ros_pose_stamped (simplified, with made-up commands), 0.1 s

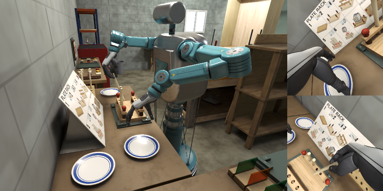R 470 69 242, -29 12 -95, 94 23 -26, 4, tips 14 35 124, 24 54 125, 7 55 125. L 401 369 106, 0 0 -100, -100 0 0, 96, tips 15 12 123, 21 -106 124, 4 -106 125. Base. Camera 605 1008 516, -30 -87 -39, -95 32 1
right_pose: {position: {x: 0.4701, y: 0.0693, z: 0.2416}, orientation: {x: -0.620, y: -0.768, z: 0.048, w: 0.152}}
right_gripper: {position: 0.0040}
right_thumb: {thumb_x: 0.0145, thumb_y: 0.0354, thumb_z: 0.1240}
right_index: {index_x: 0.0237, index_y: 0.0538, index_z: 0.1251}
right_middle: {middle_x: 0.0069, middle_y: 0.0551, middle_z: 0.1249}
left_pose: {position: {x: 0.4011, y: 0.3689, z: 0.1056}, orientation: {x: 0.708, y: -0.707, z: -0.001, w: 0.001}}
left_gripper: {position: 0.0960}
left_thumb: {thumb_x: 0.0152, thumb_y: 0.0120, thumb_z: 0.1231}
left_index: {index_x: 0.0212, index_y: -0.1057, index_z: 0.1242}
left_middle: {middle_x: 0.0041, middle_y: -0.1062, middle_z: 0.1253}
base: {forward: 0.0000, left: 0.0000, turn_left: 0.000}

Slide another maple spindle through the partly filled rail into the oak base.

right_pose: {position: {x: 0.4889, y: 0.0764, z: 0.2386}, orientation: {x: -0.620, y: -0.768, z: 0.048, w: 0.152}}
right_gripper: {position: 0.0000}
right_thumb: {thumb_x: 0.0141, thumb_y: 0.0416, thumb_z: 0.1221}
right_index: {index_x: 0.0234, index_y: 0.0506, index_z: 0.1241}
right_middle: {middle_x: 0.0066, middle_y: 0.0515, middle_z: 0.1232}
left_pose: {position: {x: 0.4011, y: 0.3692, z: 0.1054}, orientation: {x: 0.708, y: -0.706, z: -0.001, w: 0.001}}
base: {forward: 0.0000, left: 0.0001, turn_left: 0.000}
